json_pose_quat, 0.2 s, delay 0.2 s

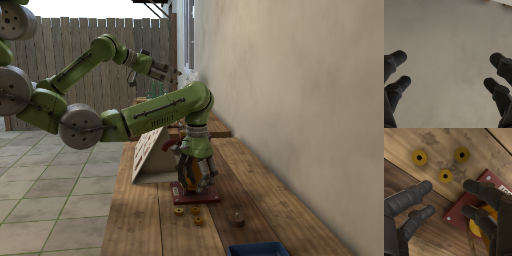R 573 -142 91, -1 0 -100, -50 86 1, 37, tips 18 -26 146, 18 27 146, -18 26 146, -18 -26 147. L 576 216 370, 89 19 -41, -20 98 0, 102, tips 19 59 146, 18 -59 147, -18 -59 147, -18 58 147. Base. Camera 323 -951 482, 27 93 -25, 96 -28 0
{"right": {"position": [0.573, -0.142, 0.091], "rotation": [0.004, 0.262, -0.965, -0.002], "gripper": 0.037, "thumb": [0.018, -0.026, 0.146], "index": [0.018, 0.027, 0.146], "middle": [-0.018, 0.026, 0.146], "ring": [-0.018, -0.026, 0.147]}, "left": {"position": [0.576, 0.216, 0.370], "rotation": [0.540, -0.086, 0.835, 0.055], "gripper": 0.102, "thumb": [0.019, 0.059, 0.146], "index": [0.018, -0.059, 0.147], "middle": [-0.018, -0.059, 0.147], "ring": [-0.018, 0.058, 0.147]}, "base": [0.000, 0.000, 0.000]}

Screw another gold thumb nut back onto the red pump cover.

{"right": {"position": [0.584, -0.150, 0.053], "rotation": [0.004, -0.031, -1.000, 0.000], "ring": [-0.018, -0.026, 0.146]}, "left": {"gripper": 0.103, "ring": [-0.018, 0.059, 0.147]}}
